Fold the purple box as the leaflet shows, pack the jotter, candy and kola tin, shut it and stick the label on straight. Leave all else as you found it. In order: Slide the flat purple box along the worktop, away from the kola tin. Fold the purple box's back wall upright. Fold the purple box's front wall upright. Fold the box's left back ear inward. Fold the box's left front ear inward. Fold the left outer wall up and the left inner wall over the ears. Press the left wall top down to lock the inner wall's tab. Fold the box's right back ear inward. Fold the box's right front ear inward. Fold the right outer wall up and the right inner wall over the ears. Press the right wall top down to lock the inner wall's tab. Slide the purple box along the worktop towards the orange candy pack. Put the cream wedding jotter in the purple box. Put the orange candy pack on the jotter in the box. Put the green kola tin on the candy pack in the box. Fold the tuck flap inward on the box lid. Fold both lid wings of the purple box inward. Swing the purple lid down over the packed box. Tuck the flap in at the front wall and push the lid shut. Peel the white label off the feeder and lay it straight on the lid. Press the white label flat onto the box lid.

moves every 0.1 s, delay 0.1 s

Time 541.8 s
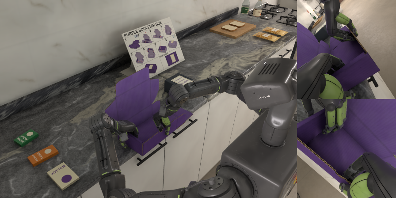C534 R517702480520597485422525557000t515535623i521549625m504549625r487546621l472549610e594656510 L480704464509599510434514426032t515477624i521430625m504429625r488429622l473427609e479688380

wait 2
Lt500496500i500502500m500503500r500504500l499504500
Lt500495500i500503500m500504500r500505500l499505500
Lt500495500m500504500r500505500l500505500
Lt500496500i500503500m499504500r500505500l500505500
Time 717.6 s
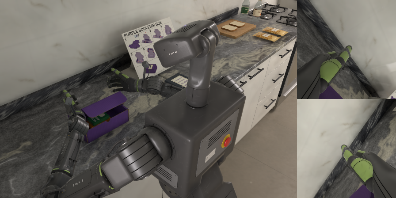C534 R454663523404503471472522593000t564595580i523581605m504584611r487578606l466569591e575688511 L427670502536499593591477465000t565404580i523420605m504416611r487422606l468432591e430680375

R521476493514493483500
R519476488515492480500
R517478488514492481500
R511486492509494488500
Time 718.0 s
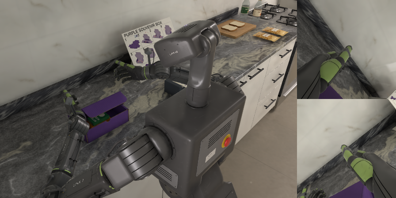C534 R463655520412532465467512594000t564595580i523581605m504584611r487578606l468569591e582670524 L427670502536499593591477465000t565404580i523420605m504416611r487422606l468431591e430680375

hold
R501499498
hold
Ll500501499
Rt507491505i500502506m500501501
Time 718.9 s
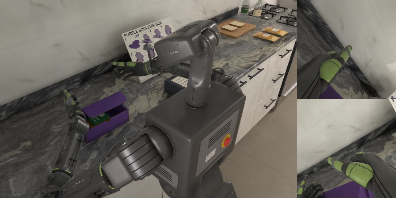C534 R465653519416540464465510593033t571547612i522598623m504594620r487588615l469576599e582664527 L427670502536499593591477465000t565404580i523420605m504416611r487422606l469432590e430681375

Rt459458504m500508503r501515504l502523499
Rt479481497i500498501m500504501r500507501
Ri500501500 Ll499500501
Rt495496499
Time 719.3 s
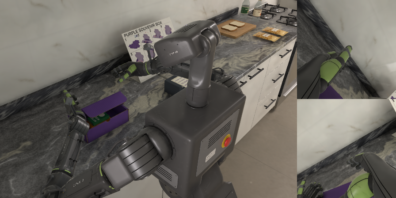C534 R465653519416540464465510593096t519490624i521604624m504605625r487607622l471603603e582664527 L427670502536499593591477465000t565404580i523420605m504416611r487422606l469432591e430681375

hold
R500499498502500499500t498505501i500492501m500493500r500494500l500495503
R495496490506497492500t499514501i500488501m500487500r500488500l500490505
R489493480511494486500t499514501i500486500m500487500r500489500l501490505e467482510 Ll498500500
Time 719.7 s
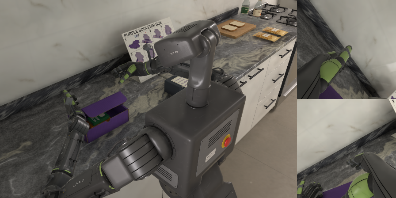C534 R464653518417543464465509593096t515490623i521600625m504602625r487603622l472601604e582663527 L427670502536499593591477465000t565404580i523420605m504416611r487422606l469431591e430681375

R486492476514493483500t500511501i500488500m500487501r500489500l501490504
R485493475514493482500i500488500m500488500r500488500l500489502
R485494475514493482500i500494500m500488500r500488500l500490501
R486494475514492482500t500501498i500495500m500495500r500490500l500496500 Ll499500499
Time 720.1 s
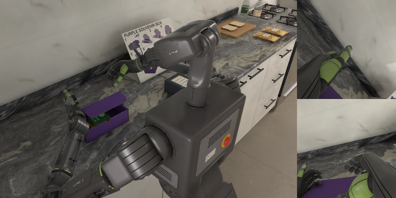C534 R459651509434568467456501590065t515504626i521584625m504585625r487587622l473585610e565655531 L427670502536499593591477465000t565404580i523420605m504416611r487422606l468431592e430680375

R486497477514492482500t500506499i500496500m500497500r500495500l500498500
R485501477514493482500t500509499l500499500
R484506478514493482500t500501500m500498500
R484509479514493483500t501510499i500493499m500496499
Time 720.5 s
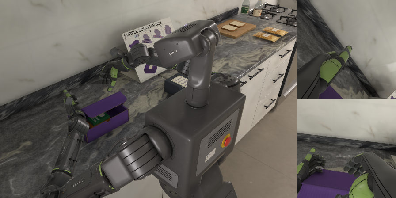C534 R453652499459588477446497584054t515510624i521580625m504580625r487580622l473582609e545645529 L427670502536499593591477465000t565404580i523420605m504416611r487422606l468431591e430680375

R484510480514493483500t500504500i500498500m500499500e460479483
R484511480514493483500t501515499i500494500m500497500e462478481
R484511480513493483500t500499500i500504500m500502500e463477478
R485511481512493484500e469474478 Ll499500501
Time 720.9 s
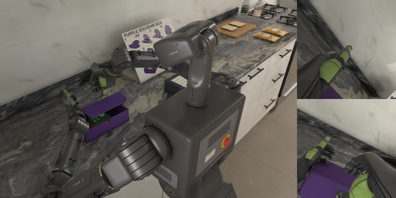C534 R446658491485599494437496577041t516520624i521575625m504577625r487580622l473582609e528636522 L427670502536499593591477465000t565404580i523420605m504416611r487422606l468431591e430681375

R491506488508496490500m500502500e482481486
R498501496 Ll500500501
hold
Ll499500500
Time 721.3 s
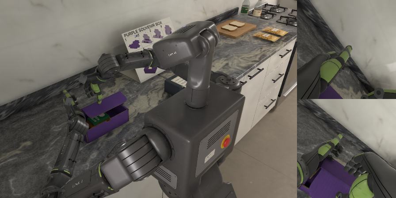C534 R443660487498600503433497574050t515514624i521579625m504579625r487580622l473582609e519629516 L427670501536499593591477465000t565404580i523420605m504416611r487422606l469431592e430681375

R502499500500500500500
Ll499500499
R501502500499500499500
R500508502496500497500e501501501
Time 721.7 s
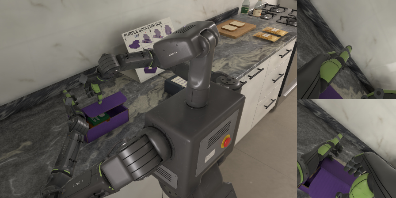C534 R443660487498600503433497574050t515514624i521579625m504579625r487580622l473582609e519629516 L427670501536499593591477465000t565404580i523420605m504416611r487422606l469432591e430681374

R500512502494500495500e501501501
R500513502494500495500e500499500 Ll498500500
R501513500e500501500
R503510498503500503500
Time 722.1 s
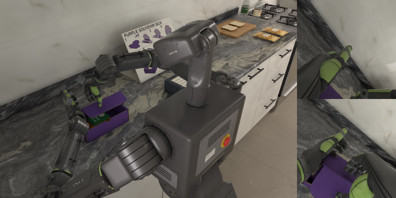C534 R443666488505600495433507574050t515514624i521579625m504579625r487580622l473582609e519629516 L427670502536499593591477465000t565404580i523420605m504416611r487422606l468431591e430681374

R505509496506500506500 L500498496498500498500
R506509496507500507500 L497495491494502496500
R504508497507500507500 L492495492491503494500
R503505499506500505500t499501500 L486498499489502494500
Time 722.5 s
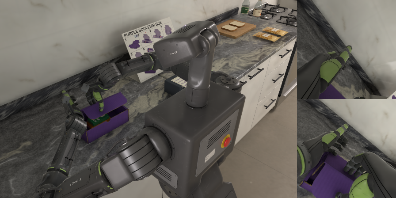C534 R444670487497600503433495574051t516514624i521579625m504580625r487580622l473582609e520630517 L426669499538503593589471465000t565404580i523420605m504416611r487422606l467432591e427677373

R502503500504500504500 L481503510489501495500l501500500
R501502501504500503500 L478508521490501495500
R501503501504500503500 L479513525491501495500e492480527
R501503501504500504500t499501501m499500501 L484516520492500496500e495485523
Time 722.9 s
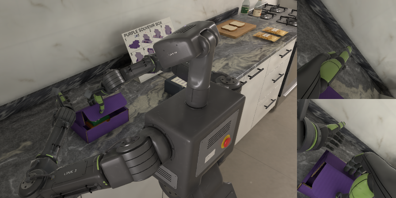C534 R443671487491599510433486573051t515514624i521579625m504579625r487580622l473582609e520631517 L417672505540513591585459468000t565404580i523420605m504416611r487422606l468431591e421665377

R501503501503500504500 L491519511495499498500e499495515
R501504501503500504500 L499522504
R500505501504500503500 L503521500
R499506503503500502500 L503518499
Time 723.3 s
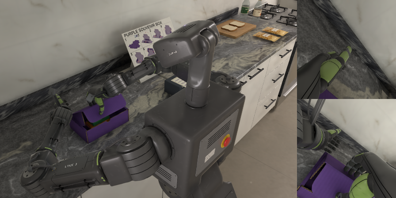C534 R443673487485598515434479572051t515514625i521579625m503580626r487580622l473582609e520632517 L413682509540517590584454471000t565404580i523420605m504416611r487422606l468431591e420663383

R498506504502500502500m501500499 L502511500
R497506506501500501500t500502499
R497506506
R497505506t500502499r500496500l500497500
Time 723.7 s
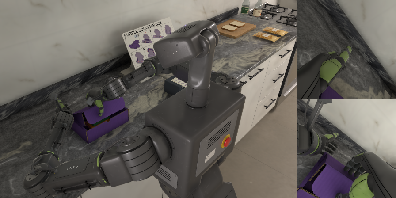C534 R442675489484597518434476571052t515513625i521580625m504580625r487580622l473582609e520634517 L414686509540517590584454471000t565404580i523420605m504416611r487422606l468431591e421666383

R497504506499500499500t501506499i500498500m500498500r500494500l500495500
R497504507498500499500t501509500i500497500
R497504506498500499500
R498504505
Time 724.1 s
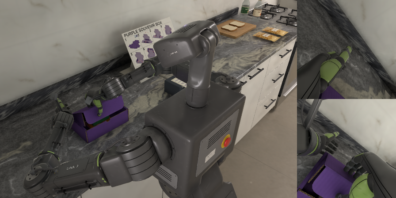C534 R440677491485598516434478572051t515512624i521578625m504579625r487575622l472577609e521635517 L414686509540517590584455471000t565404580i523420605m504416611r487422606l468431591e421666383

R499504504499501499500r500499500
R500503503
Rt500505499i500501500
Rt500504499 Ll500501500
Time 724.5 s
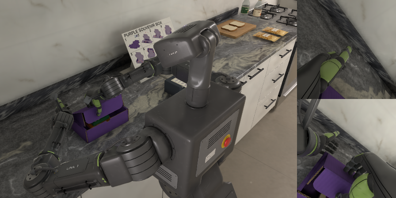C534 R439677491486598515434479572050t515513624i521578625m504579625r487574622l472577609e520635517 L414686509540517590584455471000t565404580i523420605m504416611r487422606l468431591e421666383

Rt500503500i500502501m500500501
Rt500503500
Rt500503500
R501503500501500500500t500504500i500499500r500501500
R502504499502500501500t500505500
R502504499502500502500t500506500
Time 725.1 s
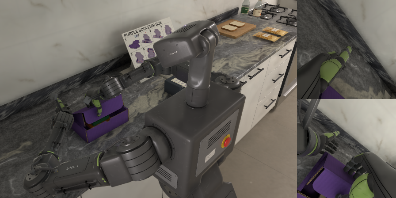C534 R439678491486598516434479572053t515511624i521579626m504579626r487574622l472577609e520635517 L414686509540517590584455471000t565404580i523420605m504416611r487422606l468431591e421666383

R502504498502500503500t500507500m500499499r500499500
R503506498503500503500
R503507497504499504500i500499500e499502499
R504507497505500505500t501508500i500498500
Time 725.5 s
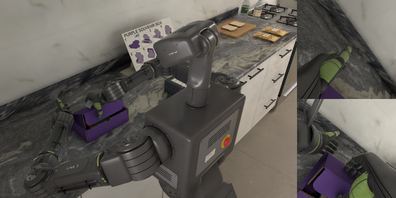C534 R440680491482596520435474571053t514511624i521579626m504580625r487575622l472577609e520636517 L414686509540517590584455471000t565404580i523420605m504416611r487422606l468431591e421666383

R504506497504500505500t501509500i500497500m500498500
R503504498503500503500
hold
Rt500505500i500498500
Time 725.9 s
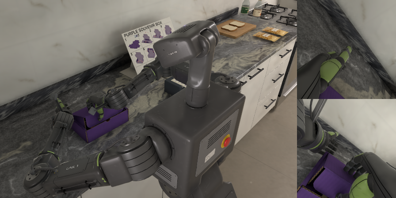C534 R441682490477594525436465569051t515513625i521579626m504580625r487575622l472577609e520637517 L414686509540517590584455471000t565404580i523420605m504416611r487422606l468431591e421666383

Rt500503500
Rt500502500i500499500m500499500
R501501496
R502502492501500501500
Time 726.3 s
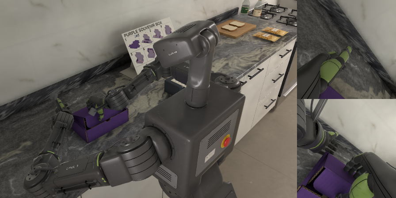C534 R441682490476594526436465569053t514512625i521580626m504580625r487575622l472577609e520637517 L414686509540517590584455471000t565404580i523420605m504416611r487422606l468431591e421666383

R502503489501500502500t501508499i500497499m500497499
R501504489501500501500t503509499i500496499
R502504491498500498500
R503504493495500495500
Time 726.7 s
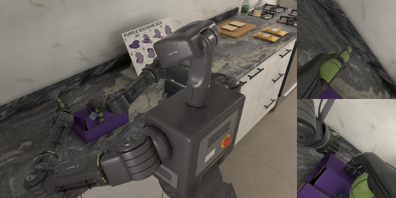C534 R441683486475593527437463568051t514514624i521580625m504581625r487576622l472577609e518639515 L414686509540517590584455471000t565404580i523420605m504416611r487422606l468432591e421666383

R504503496493500494500t501505500r500497499
R504504496492500494500m500497500r500498500 L502499500
R504506497494500495500t499500500i500499500
R504508497t500499500r500506500l500505500e500501500
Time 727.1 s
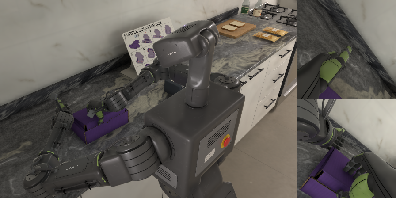C534 R442685484483597518435475571045t516519624i521578625m504580625r487573622l472577609e518640515 L414686509540517590584454471000t565404580i523420605m504416611r487422606l468432591e421666383

R504510498499500498500t499495500i500502500m500499500r500507500
R504510498498500498500
R503508498
R502506499m500497500
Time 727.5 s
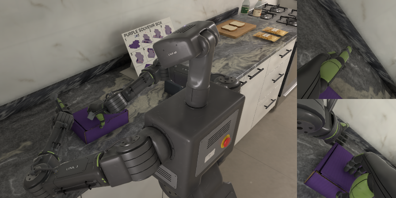C534 R443689483486598516434478572050t515515624i521580625m504581625r487580622l472582609e518641515 L414686509540517590584454471000t565404580i523420605m504416611r487422606l468432591e421666383

hold
R502501500m501496500
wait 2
Rm500495500
hold
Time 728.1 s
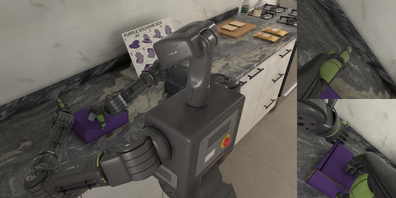C534 R443690483485598516434478572051t515514624i521580625m504581625r487580622l472582609e518642514 L414686509540517590584454471000t565404580i523420605m504416611r487422606l468432591e421666383

R501498499 L501496499
R502486499m500495500 L498484499
R501472500 L494470498
R501464501m500501500 L493462498
R502466500i500499500m500503500e500481501 L494464497e491475500
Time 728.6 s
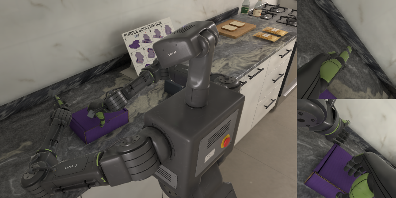C534 R443685483486598516434479572048t515514624i521580625m504576625r487580622l472582609e518639515 L412680509540517590584454471000t565404580i523420605m504416611r487422606l468432591e420663383

R502478500 L497477498e495484500
Le498493501
hold
hold
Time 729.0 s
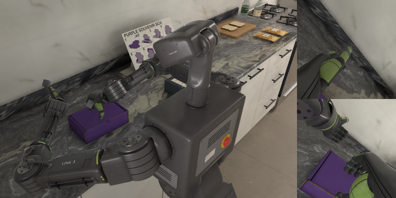C534 R443675483486598516434479572050t515514624i521579625m504579625r487580622l472582609e518634515 L410670508540518590584454471000t565404580i523420605m504416611r487422606l468432591e418656382

hold
hold
L502498500
R502499500
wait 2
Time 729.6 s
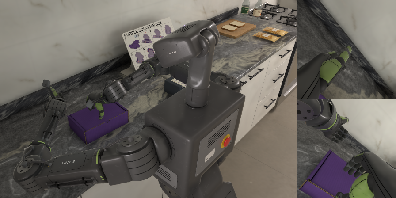C534 R443676483486598516434479572050t515514624i521579625m504579625r487580622l472582609e518634515 L410670508540517590584454471000t565404580i523420605m504416611r487422606l468432591e417656382

R502499500 B496502498
B486507494
B472514488
B461521483
L504495493 B454525480
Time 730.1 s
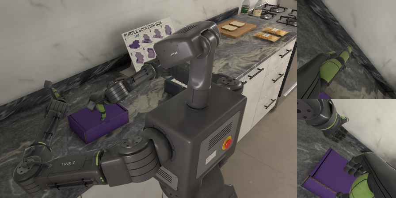C534 R446676480486598515435479573050t515514624i521579625m504579625r487580622l472582609e522634509 L413671506542518589584454470000t565404580i523420605m504416611r487422606l468432591e419656378

B453525479
B459521482
B471515487
B485508493
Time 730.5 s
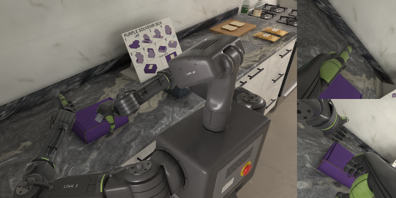C534 R458675461487598517439478577050t515514624i521579625m504579625r487580622l472582609e534634489 L426669489547517587582455465000t565404580i523420605m504416611r487422606l468432591e424656365

hold
L500502505
hold
hold
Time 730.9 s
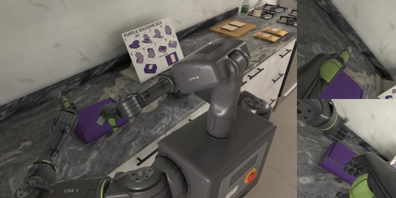C534 R459676461487598517441479578050t515514624i521579625m504579625r487580622l472582609e537634486 L428670489548518586581454464000t565404580i523420605m504416611r487422606l468432591e425656363

R503496494
hold
hold
hold
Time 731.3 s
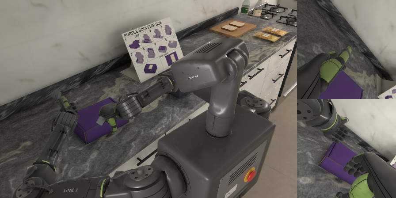C534 R459675459487598517440479577050t515514624i521579625m504579625r487580622l472582609e536634486 L428670488548517586581455464000t565404580i523420605m504416611r487422606l468432591e425656362

hold
hold
Re500514499
R501498498e499530497
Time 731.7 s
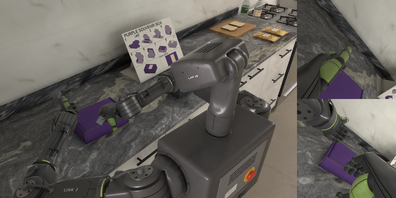C534 R459676460487598517441479578050t515514624i521579625m504579625r487580622l472582609e536634486 L428670489548518586581454464000t565404580i523420605m504416611r487422606l468432591e425656362

Re499540494
Re499543491
R501498500e499541488
Re499541485
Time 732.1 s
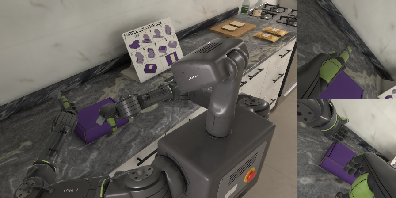C534 R459675460487598517441479578050t515514624i521579625m504579625r487580622l472582609e536649483 L428670488548517586581454464000t565404580i523420605m504416611r487422606l468432591e425656362

Re498538482
Re498536480
R501499499501499501500e498534477
Re498533475
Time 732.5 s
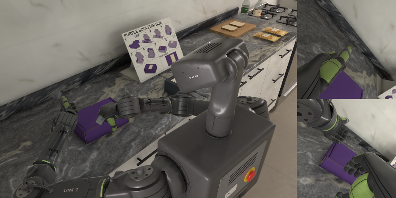C534 R459675460488598517441479578050t515514624i521579625m504579625r487580622l472582609e535665476 L428670488548517586581454464000t565404580i523420605m504416611r487422606l468432591e425656362

Re497530472
R504499502t500505500i500495500m500495500r500494500l500495500e499525476 L501499499500501501500
R515497517502500501500i500490500r500490500l500490500e514515499 L499500498500506507500
R527496534503499503500i500495500m500495500r500495500l500495500e530508521 L496502497500512514500
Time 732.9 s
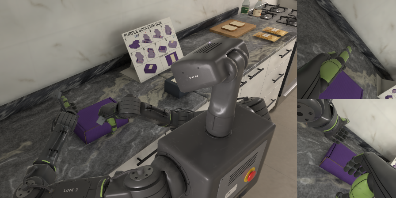C534 R460675460487598517440479577048t515515624i521578625m504578625r487579622l472581609e534678465 L428670488548518586581455463000t565404580i523420605m504416611r487422606l468432591e425656362

R533496543503498504500t500504500i500496500m500495500r500495500l500496500e542501534 L495502496500514517500
R534497543503497503500t500504500i500498500m500495500l500498500e546496536 L495502496500515518500
R533495542503497503500e547496530 L494501495500515518500
R532495541503498503500t501500500i500501500m500499500e547499522 L493501494500514518500
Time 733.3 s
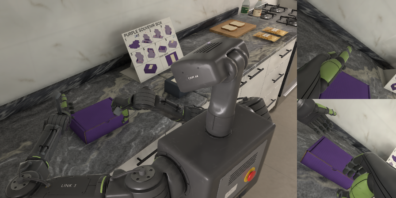C534 R472674477482596521439473575035t515521624i521571625m504571625r487571622l472573609e551679477 L426672486559530575581473447000t565404580i523420605m504416611r487422606l468432591e423648361

R532496541503498503500t501507499i500497500m500498500e548500517 L495501494501515518500
R532496541503498503500t500502500i500499500m499500500e550499514 L496501495501515517500
R532496541503498503500t500506499i500497499m500498499e550499509 L496502495500515517500
R533496542503498503500t499499501i500501501m500501500e548500504 L496501495500515518500
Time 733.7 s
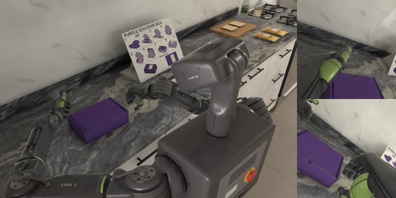C534 R485673495478594525438467571028t516526624i521568625m504569625r487570622l472572609e571679485 L423674484564545563572494431000t565404580i523420605m504416611r487422606l468432591e423649361

R533496542503498503500 L496502495500515518500
R533496542504498503500i500501501 L496502496500515518500
R532495542504498504500t500499500 L496501495500515518500
R532496541503498504500 L496502495500515518500
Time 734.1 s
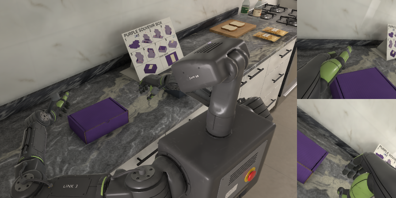C534 R498671513473592529437461567030t515525625i521569626m504569625r487570622l472572609e592677486 L421675482563561548554510417000t565404580i523420605m504416611r487422606l468432591e424652365

R534497539504498504500 L495502495501515518500
R536499537505498505500 L495502495501515517500
R540501532506499507500 L496501494500514517500
R543503526508499508500 L496501494500514517500
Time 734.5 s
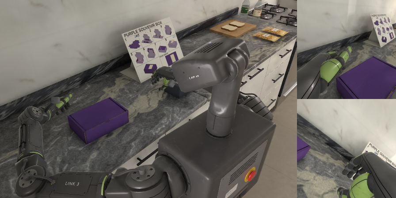C534 R513670530466588533437453562030t515524624i521569626m504570625r487570622l472572609e612672484 L418677479554576536530522407000t565404580i523420605m504416611r487422606l468432591e425652369

R544505519509500509500 L497501494500514517500
R542507514509500510500 L497502495500513516500
R542508511510500511500e532505466 L496502495500512515500
R545510512511500511500e527510463 L496502494500513515500
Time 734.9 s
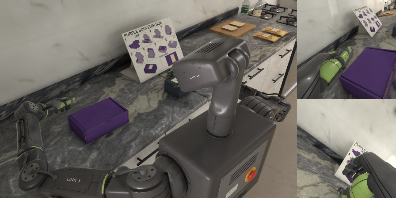C534 R530672540455578543444438555030t515524624i521569626m504570625r487570622l472572609e633666473 L416679477540588526505527404000t565404580i523420605m504416611r487422606l468432591e426650373

R549511513511501511500 L495503493500514516500
R551510514511501512500 L496503494500514517500
R552510514511501512500 L496503494500515517500
R552510514512501512500 L496503494501515517500
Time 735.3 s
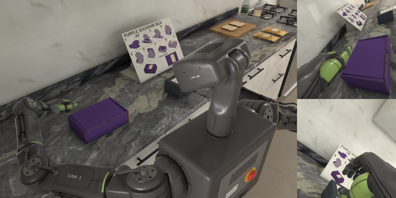C534 R550675546443562554456421543030t515524624i521569626m504570625r487570622l472572609e644667458 L413681475523595520479525405000t565404580i523420605m504416611r487422606l468432591e426648376

R540508510509500509500 L497502494501511514500
R519504504504500505500 L499500496500505507500
hold
hold
